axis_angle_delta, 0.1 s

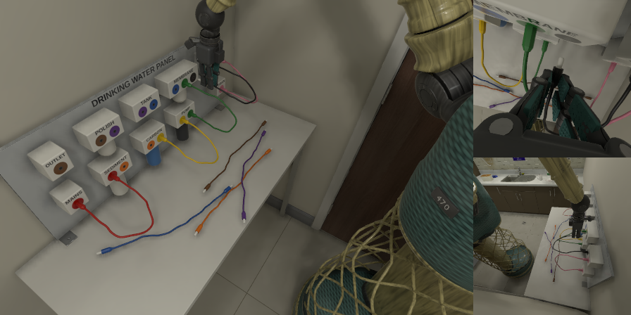R 575 -665 310, 4 -5 -100, -70 -71 1, 13. Base. Camera 683 231 867, -17 -67 -72, -98 20 4

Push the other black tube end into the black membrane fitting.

position: 0.7 -0.6 -0.2; rotation: -0.69 -0.73 -0.01 1.1; gripper: 0.0
base: 0.0 0.0 0.0
